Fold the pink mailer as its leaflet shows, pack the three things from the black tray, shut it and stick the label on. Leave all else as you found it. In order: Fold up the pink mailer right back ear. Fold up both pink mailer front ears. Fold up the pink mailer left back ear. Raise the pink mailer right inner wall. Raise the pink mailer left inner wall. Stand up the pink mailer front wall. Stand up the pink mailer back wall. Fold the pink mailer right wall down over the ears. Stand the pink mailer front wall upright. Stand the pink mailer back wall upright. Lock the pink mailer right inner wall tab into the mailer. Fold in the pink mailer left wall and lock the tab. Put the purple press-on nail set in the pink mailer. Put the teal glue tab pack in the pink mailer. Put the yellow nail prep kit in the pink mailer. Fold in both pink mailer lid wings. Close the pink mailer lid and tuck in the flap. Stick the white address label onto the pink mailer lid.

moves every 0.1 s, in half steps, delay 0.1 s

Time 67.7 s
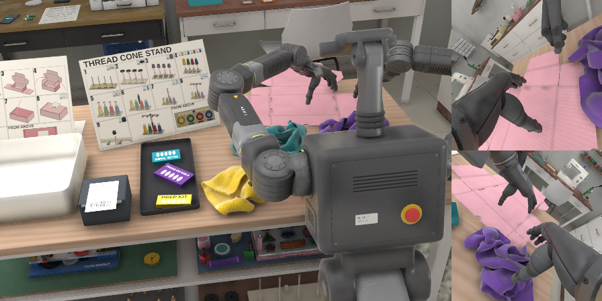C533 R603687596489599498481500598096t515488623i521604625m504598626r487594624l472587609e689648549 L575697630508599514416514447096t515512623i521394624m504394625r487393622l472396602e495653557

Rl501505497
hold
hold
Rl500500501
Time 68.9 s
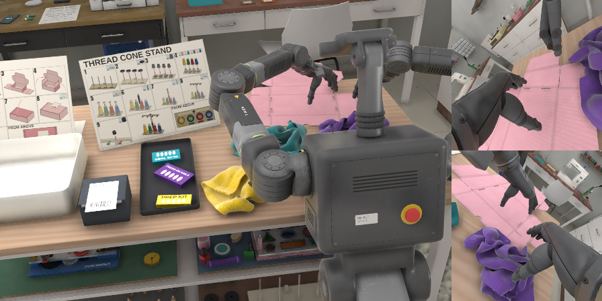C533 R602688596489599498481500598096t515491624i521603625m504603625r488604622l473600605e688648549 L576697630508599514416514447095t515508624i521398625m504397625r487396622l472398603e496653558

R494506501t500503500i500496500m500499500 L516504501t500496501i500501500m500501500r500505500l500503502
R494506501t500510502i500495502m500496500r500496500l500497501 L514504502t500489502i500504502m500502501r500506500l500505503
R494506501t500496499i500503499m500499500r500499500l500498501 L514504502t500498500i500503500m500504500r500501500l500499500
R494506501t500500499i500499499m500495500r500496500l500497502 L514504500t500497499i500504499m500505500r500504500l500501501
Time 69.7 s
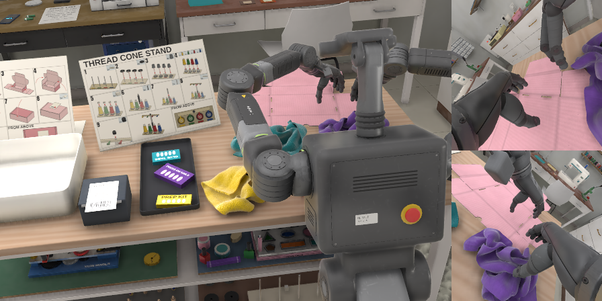C533 R600690597489599498481500598082t515498625i521595626m504595626r488595622l472595607e687648551 L583698632508599513416514447077t515499624i521407625m504407625r487406622l472404607e501654560

R494506499t500503500i500495500m500496500r500496500l500497501 L514504500t500495500i500505500m500505500r500505500
R494506501t500504500m500495500r500496500l500495501 L514504500t500492500m500502500r500506500l500507502
R496506501i500496500m500495500r500496500 L514504502t501478499i500512500m500505500r500506500l500506501
R496506501t500506500i500496500m500495500r500496500l501495501 L514502502t500496500i500504500m500505500r500504500l500502501
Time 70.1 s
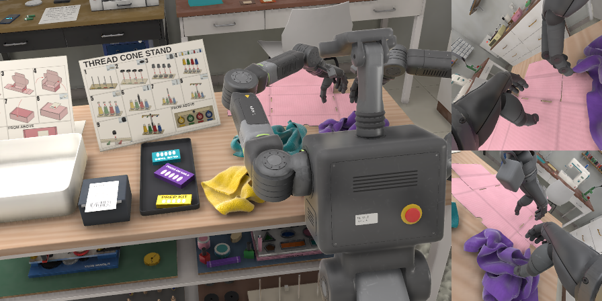C533 R600691598489599498481500598072t515503625i521590625m504590626r488590622l472589609e686648552 L586699633508599514416514447065t515492624i521412625m504411625r488412622l472410609e504655560

R494506501t500503500i500495500m500495500r500496500 L514504500t499500500i500504500r500505500l500504500
R494506501t500506500m500495500r500495500l500495500 L514504500t499503500i500503500m500505500r500505500l500506500
R494506501t500503500i500496500m500495500r500495500 L514504500m500505500r500505500l500505500
R494506501t500503500i500495500r500496500l500498500 L514502502t500496500i500505500m500505500r500505500l500504500e522496502
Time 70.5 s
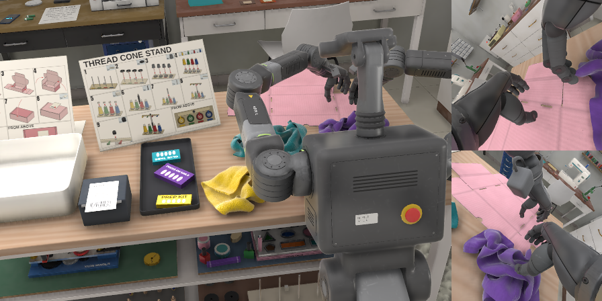C533 R599692598489599498481500598061t515508625i521585625m504583626r488584622l473584609e685649552 L589699633508599513416514447053t515486624i521419625m504418625r488418622l472417609e507656561

Rt500503500 L514504500i500504500m500505500r500504500l500504500
Rt500504500 L514502500t500494500i500504500m500502500r500505500l500506500
Rt500502500m500498500r500497500l500497500 L512506500t501480496i500510498m500505499r500505500l500505500
Rt500509499i500494499m500495499r499493500l500493500 L514506502t500497500i500505500m500505500r500505500
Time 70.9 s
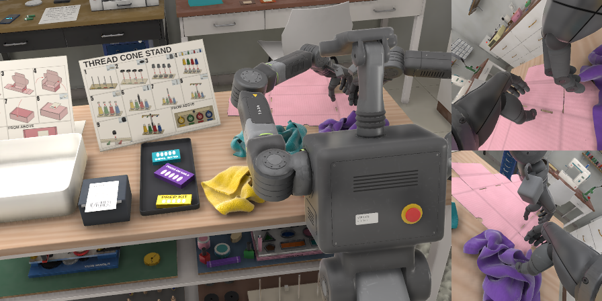C533 R598692599490599498481500598054t515512625i521580625m504581626r488581622l473583609e685649553 L592700634508599513416514447043t515481624i521424625m504423625r488424622l472422609e511655562

R498500498t500502500i500498500m500499500r499498500l500498500 L514506502t500499500i500504500r500504500l500504500
Rt499500500i500501500m500501500r500502500l500503500 L512508502t500503502i500502501m500504501r500505500l500505500
L512516500t500499501i500503500m500505500r500504500l500505500
Rt500498500 L512524500t500497500i500504500m500505500r500505500l500505500
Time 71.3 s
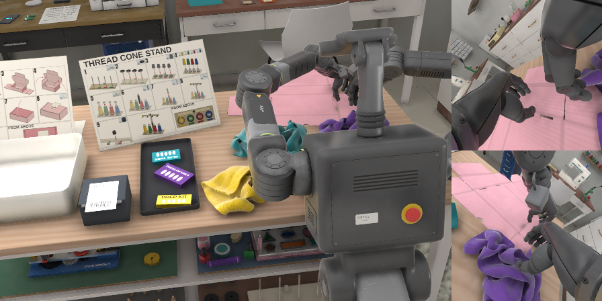C533 R598692599489599498481500598049t515515625i521579625m504579625r487579622l472581610e685649553 L595701635508599513416514447031t515476624i521431625m504428625r488430622l472427609e514656562

L512532500i500501500m500501500
L508534499t501489497i500506499m500503499
L504532499t500499500i500501500m500502500
L498528498t500495499i500503499m500502499
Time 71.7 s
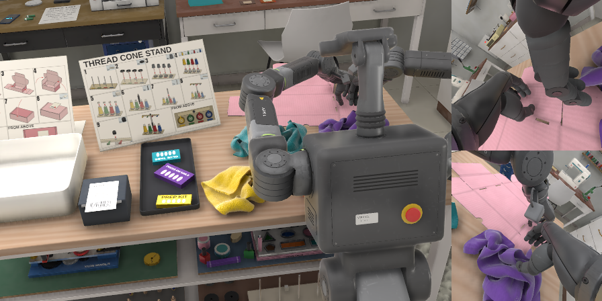C533 R598692599489599498481500598051t515513625i521580625m504580625r488580622l472583609e685649553 L597706635508599514416514447021t515470623i521435625m504432625r488434622l472431609e517660563

L500526498t501488497i500506498m500504499
L500526500t502482494i500510497m500506498
Lt502485496i500508498m500504499
Lt502493499m500503500
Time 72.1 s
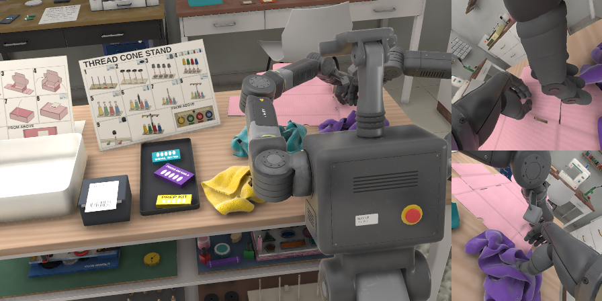C533 R598692598490599498480500598051t515513625i521580625m504580625r488580622l472583609e685649553 L597708635508599514416514447001t516456619i521443622m504438624r488434622l472431609e517661563

Lt499518506i501489504m500496502
Lt499520506i501486505
Lt499521506i501484505m499495502
R498498498 Lt499522506i500486504
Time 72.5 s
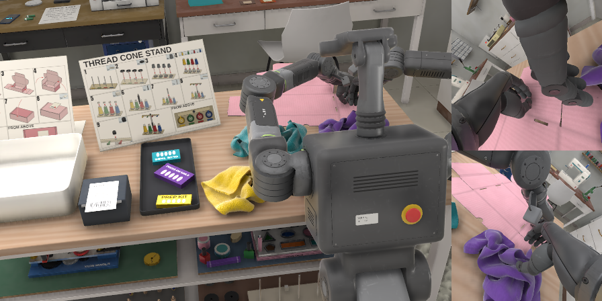C533 R598692598489599498481500598051t515513625i521580625m504580625r488580622l472583609e685649553 L598707636509599514416515447006t515458620i521438624m504435625r488434622l472431609e517661563

Lt500524505i500490502m500499500
Lt500526505
Lt500528505i500504499m500501500
Lt500530505i500507498
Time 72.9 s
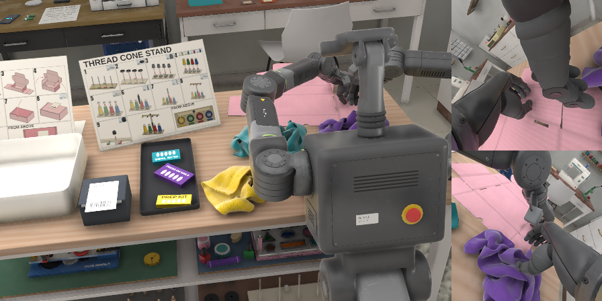C533 R598692598489599498481500598051t515513625i521580625m504580625r488580622l472583609e685648553 L598707636509599514416515448016t515461621i521426627m504434625r488434622l472431609e517661563

Lt501531505i500507498
R490508500499504496500 Lt501533505
R479522505495508491500 Lt501532504
R472536507494512489500 Lt501531503
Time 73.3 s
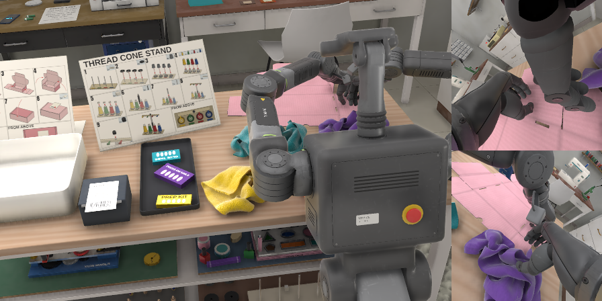C533 R598693598491600498482500598051t515513625i521580625m504580625r488580622l472583609e684648553 L599706636509599515416515448019t515468624i521434625m504434626r488434622l472431609e517661563

R472542507494512489500e454492531 Lt502529501
R481540505495508491500e464496522 Lt502528501
R489536502499504496500e484502511 Lt501529501
R496534499
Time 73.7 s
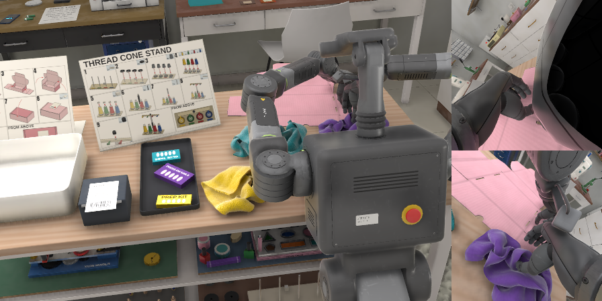C533 R593700600497600494489505599051t515513625i521580625m504580625r488580622l472583609e675647559 L598706636509599514416515447022t515471624i521434625m504434626r488434622l472431609e518661563

R498534498t500501500m500499500r500499500
R498528498t500503500i500499500r500494500l500495500
R498516498t500510499i500495500m500497499l500494500
R499504496t500504500m500496500r500497500l500496500 Lt501528501
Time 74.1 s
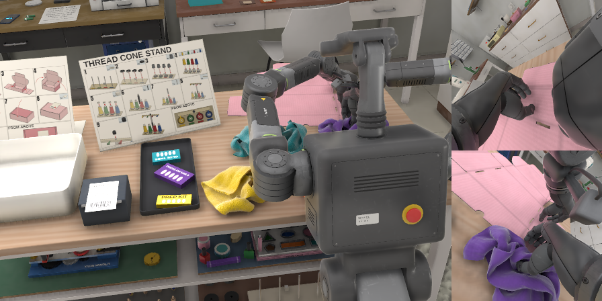C533 R593706600497600495489505599049t515515624i521580625m504579625r488577622l472580609e675650561 L599706636509599514416515447022t515472624i521434625m504434626r488434622l472431609e518660563

R497504493t501510499i500495500m500496500r500497500l500496500
R497502493t502520496i500490498m500493499r500496500l500496500
Rt503528492i500486497m500491498r500495500l500495500
R499502496t502524492i500486497m500491498r500495500l500495500 Lt501527501
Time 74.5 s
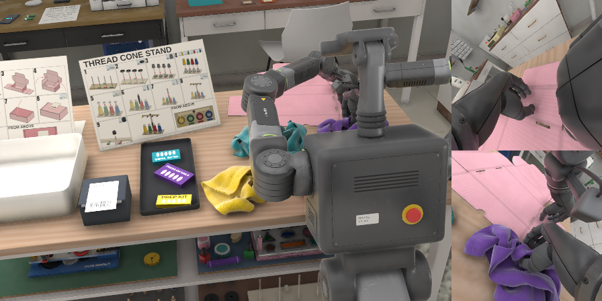C533 R593706599497600495489505599027t516530623i521570624m504573624r488573622l472574609e675650561 L599706636509599514416515447022t515471624i521434625m504434626r488434622l472431609e518660563

R499502496t501515495i500490498m500492499r500494500l500495500
R499502494t501509497i500491498m500493499r500494500l500494500
R497502493t501506499m500495500r500495500l500495500
Rt501508498i500490498m500495500r500496500l500495500 Lt501527501
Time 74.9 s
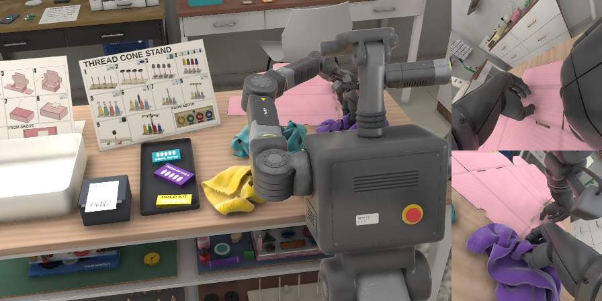C533 R593706598497600495489505599004t517544618i521563623m504564623r488566622l472568610e675650560 L599706636509599514416515447022t515471624i521434625m504434626r488434622l472431609e518661563

R497502495r500496500l500496500
R497502495t501510496i499489497m500494498r500496500l500496500
R497502493t501511496i499488497r500496500l501497500 Lt501526501
R499502494t501512495m500493498l501497500
